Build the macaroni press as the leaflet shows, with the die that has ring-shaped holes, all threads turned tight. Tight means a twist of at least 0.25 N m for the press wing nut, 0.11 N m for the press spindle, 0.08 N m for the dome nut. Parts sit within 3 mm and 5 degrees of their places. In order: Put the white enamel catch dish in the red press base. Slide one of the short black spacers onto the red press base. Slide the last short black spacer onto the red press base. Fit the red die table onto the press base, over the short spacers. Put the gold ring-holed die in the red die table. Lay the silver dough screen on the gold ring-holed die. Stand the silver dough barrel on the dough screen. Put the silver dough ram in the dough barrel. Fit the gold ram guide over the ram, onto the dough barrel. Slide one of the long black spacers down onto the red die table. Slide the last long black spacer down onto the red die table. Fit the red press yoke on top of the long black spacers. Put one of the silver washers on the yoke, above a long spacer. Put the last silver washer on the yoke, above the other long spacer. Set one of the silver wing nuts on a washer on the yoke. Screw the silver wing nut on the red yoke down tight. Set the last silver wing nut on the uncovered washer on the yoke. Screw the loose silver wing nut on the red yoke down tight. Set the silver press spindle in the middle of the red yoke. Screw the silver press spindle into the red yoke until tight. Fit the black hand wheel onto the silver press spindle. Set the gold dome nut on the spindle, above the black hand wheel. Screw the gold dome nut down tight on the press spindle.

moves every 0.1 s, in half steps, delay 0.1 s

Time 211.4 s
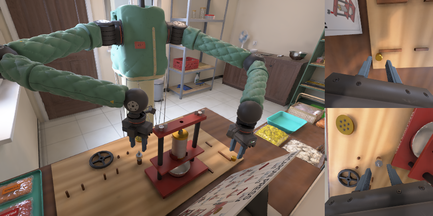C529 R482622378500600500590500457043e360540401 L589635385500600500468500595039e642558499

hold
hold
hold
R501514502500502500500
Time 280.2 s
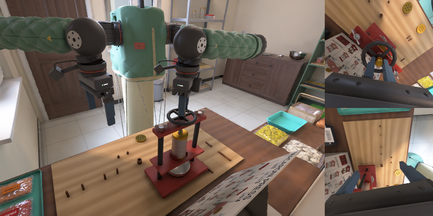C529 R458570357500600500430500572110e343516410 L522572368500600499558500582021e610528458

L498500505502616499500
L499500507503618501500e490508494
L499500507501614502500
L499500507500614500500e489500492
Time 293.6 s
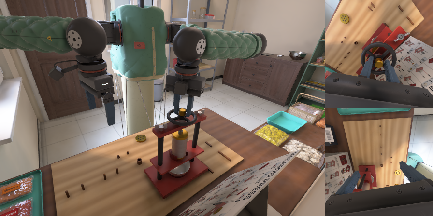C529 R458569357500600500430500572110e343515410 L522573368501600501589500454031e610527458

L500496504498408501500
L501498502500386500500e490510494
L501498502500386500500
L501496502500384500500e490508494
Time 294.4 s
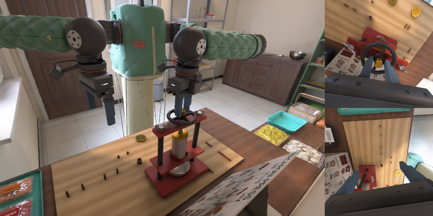C529 R458570357500600500430500572110e343515410 L522573368500600500554500584031e610528458

L501496502500386500500e490510494
L502498504498384501500
L502496504500384500500
L502498504500384500500e486510489
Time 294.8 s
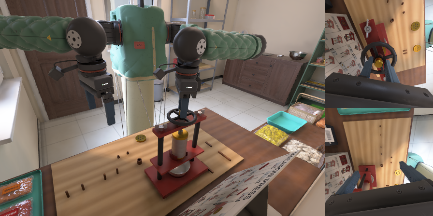C529 R458569357500600500430500572110e343515410 L522573368500600500474500596031e610529458

L501496502500386500500
L502496504500386500500
L500496504500388500500e490510494
L502498504500386500500
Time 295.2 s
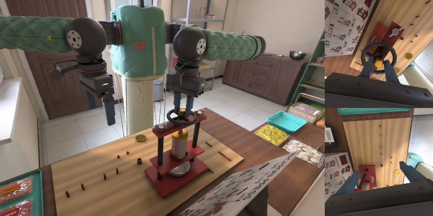C529 R458569357500600500430500572110e343515410 L522573368500600500411500545031e610530458

L502496504500386500500e486506489
L502498504500386500500
L501496502500386500500
L499498503500386500500e487514491
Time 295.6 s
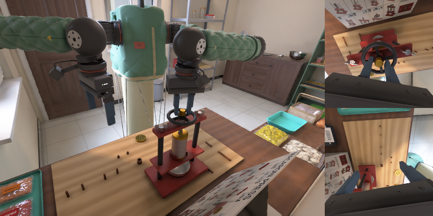C529 R458569357500600500430500572110e343515410 L522573368500600500406500465031e610531458

L500498504500392500500
L502496504499430498500
hold
L502496504498496501500
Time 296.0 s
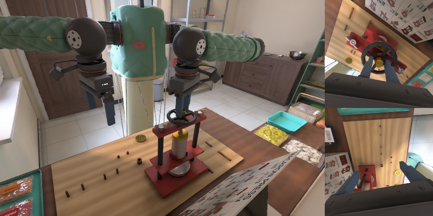C529 R458569357500600500430500572110e343515410 L522573368501600501445501417031e610532458

L500498504498500501469
hold
hold
hold
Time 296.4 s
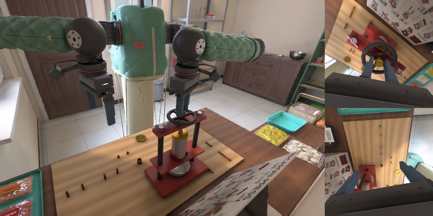C529 R458569357500600500430500572110e343515410 L521573368501600500445500417021e610532458

L502496504500508500500
L502498504500546500500e489498492
L502498504500588500500
L502498504500610500500
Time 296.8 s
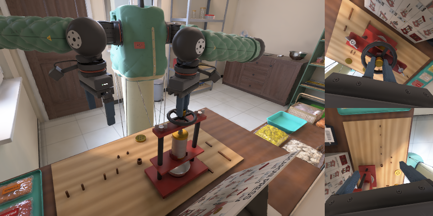C529 R458569357500600500430500572110e343515410 L522573368501600500427500431021e610531458

L502498504500614500500e489502492
L501498502500612500500
L501498502500614500500e489498492
L501498502500614500500
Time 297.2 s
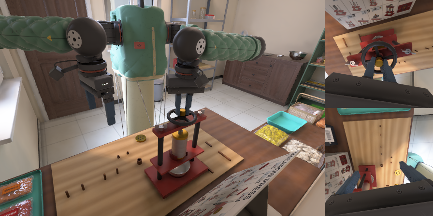C529 R459569357500600500430500572110e343515410 L522573368500600500400500508021e610530458

L499498503500612500500
L499498503500614500500e489500492
L499498503500614500500
L499498503500616500500
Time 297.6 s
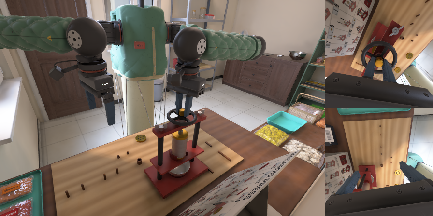C529 R459569357500600500430500572110e343515410 L522573368500600500438500579021e611529459

L497498504500616500500e486504489
L497498504500612500500
L497498504500614500500
L498498505500616500500e489502492
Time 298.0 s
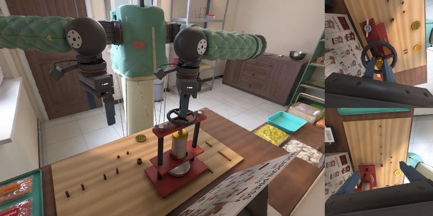C529 R459569357500600500430500572110e343515410 L522573368500600500517500599021e611529458

L496498506500614500500
L496498506500616500500
L497498508502616499500e486500489
L497498508500616500500
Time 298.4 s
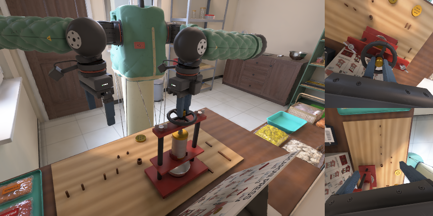C529 R458569357500600500430500572110e343515410 L522573367500600500585500553021e610527458

L499498507500614500500
L499498507502616499500e486504489
L499498507502606499510
L500498509500568500500
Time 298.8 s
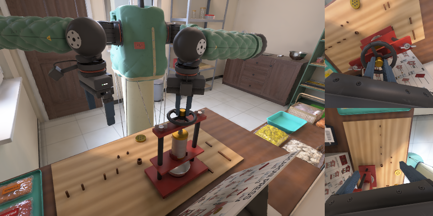C529 R458570357500600500430500572110e343516410 L522573367500600500596500473021e610527458

hold
L501498506502504499500
hold
hold
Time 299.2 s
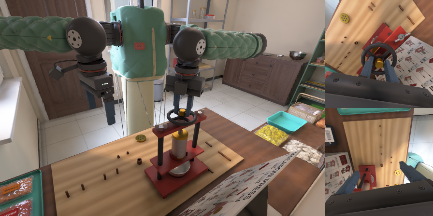C529 R459569357500600500430500572110e343515410 L522573368500600500589500454031e610527458

hold
hold
L502496504
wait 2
L502496504498454501500
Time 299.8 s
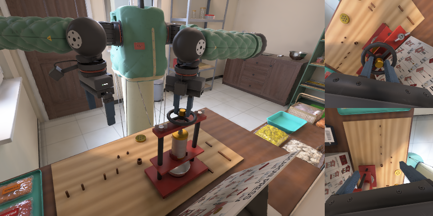C529 R458569357500600500430500572110e343516410 L522573368500600501589500454031e610527458

L502496504498406501500e489508492
L502498504500386500500
L499498503500386500500e486504489
L499500503500386500500
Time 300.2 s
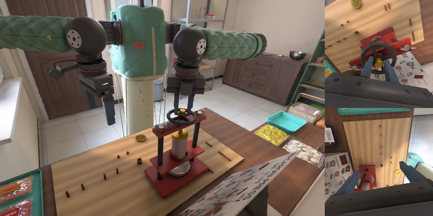C529 R458569357500600500430500572110e343515410 L522573368500600500599500517031e610528458

L501494502500388500500
L502496504500386500500e490512494
L502498504500386500500
L502496504500388500500e489504492
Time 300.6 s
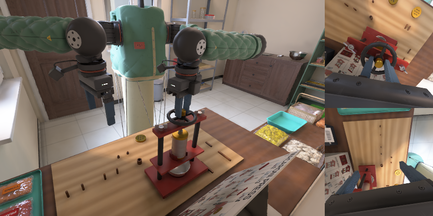C529 R458569357500600500430500572110e343514410 L522573368500600500554500584031e610528458

L502498504499386498500
L501494502499384498500
L499496503498384501500e490512494
L502498504498386501500
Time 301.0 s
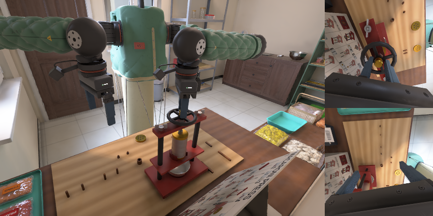C529 R458569357500600500430500572110e343515410 L522573368500600500474500596031e610529458

L502496504500386500500e490510494
L502498504500384500500
L501498502500386500500e486506489
L501496502500388500500
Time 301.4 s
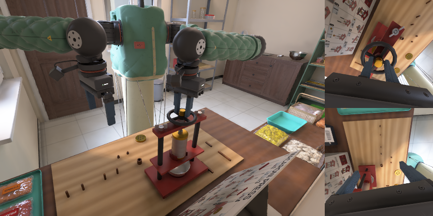C529 R458569357500600500430500572110e343515410 L522573368501600500411501545031e610530458

L500496504500386500500
L500496504500386500500e487514491
L502498504498386501500
L502496504498384501500e490512494
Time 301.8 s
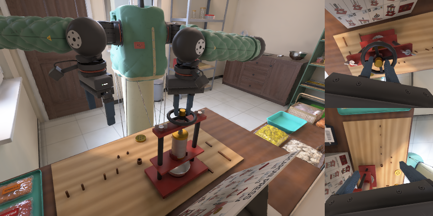C529 R458569357500600500430500572110e343515410 L522573368501600500407501464031e610531458

L502498504500394500500
L501496502500434500500
hold
hold
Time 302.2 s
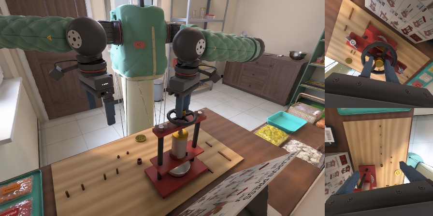C529 R458569357500600500430500572110e343515410 L522573368501600500444501417031e610532458

L502496504500500500469
hold
hold
hold
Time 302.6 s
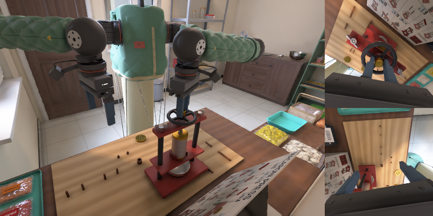C529 R458569357500600500430500572110e343515410 L522573368501600501445501417021e610532458

L502498504498508501500
L502498504498546501500e493500495
L502498504500588500500
L502498504500612500500
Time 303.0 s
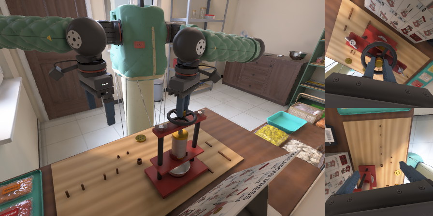C529 R458569357500600500430500572110e343515410 L522573368500600500428500431021e610531458

L502498504500614500500e489500492
L500498504500614500500
L500498504500616500500e489500492
L500498504500614500500
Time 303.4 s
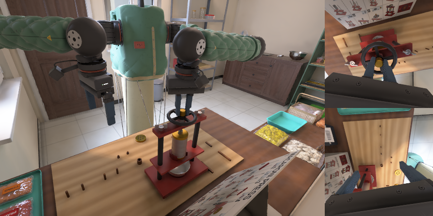C529 R459569357500600500430500572110e343515410 L522573368500600500400501508021e610530458

L500498504500612500500e489502492
L500498504500616500500
L500498504502614499500e489498492
L500498504502614499500
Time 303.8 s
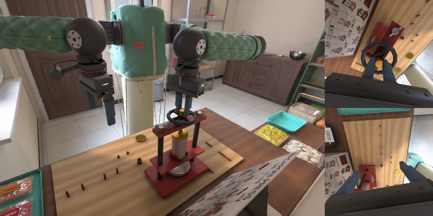C529 R458569357500600500430500572110e343515410 L522574368500600499438501579021e610529458

L500498504500616500500
L500498504500616500500e489500492
L498498505500616500500
L498498505502614499500
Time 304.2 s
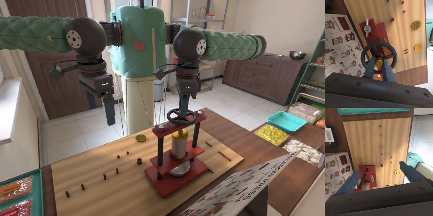C529 R459569357500600500430500572110e343515410 L522574368500600499518501598021e611528459

L498498505502614499500e487508491
L498498505500616500500
L498498505501614502500e489502492
L499498507502614499500
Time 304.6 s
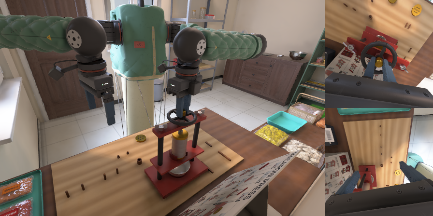C529 R458569357500600500430500572110e343515410 L522574368500600499585500553021e611528458

L499498507502616499500
L499498507502616499500e490506494
L501498506502606499510
L501498506503568501500
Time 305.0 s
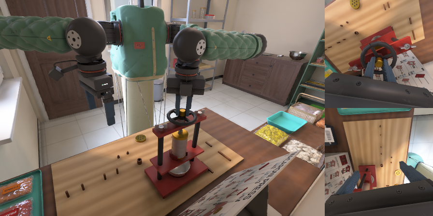C529 R458569357500600500430500572110e343514410 L522574368500600500596500472021e610527458

hold
L500498504500504500500
hold
hold
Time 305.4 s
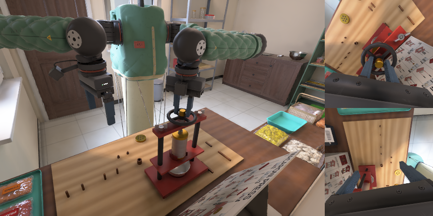C529 R458569357500600500430500572110e343514410 L522574368500600500589500454031e610528458

hold
L502496504500452500500e489504492
L502496504500406500500
L502496504500388500500e489506492
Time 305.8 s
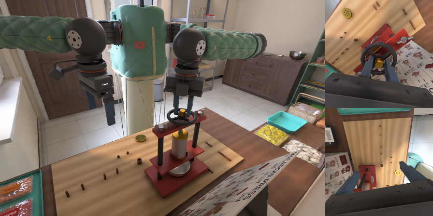C529 R458570357500600500430500572110e343515410 L522574368500600500599500486031e610528458

L500496504500388500500
L500496504500384500500
L502498504500386500500e489508492
L501498502500388500500
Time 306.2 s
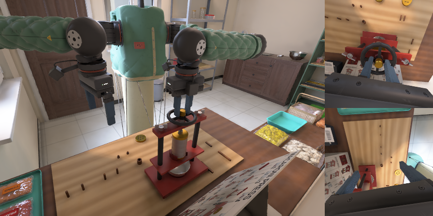C529 R458569357500600500430500572110e343515410 L522574368500600500577500564031e610528458

L501496502499386498500
L501496502499384498500
L500498504498386501500e489506492
L500498504498388501500
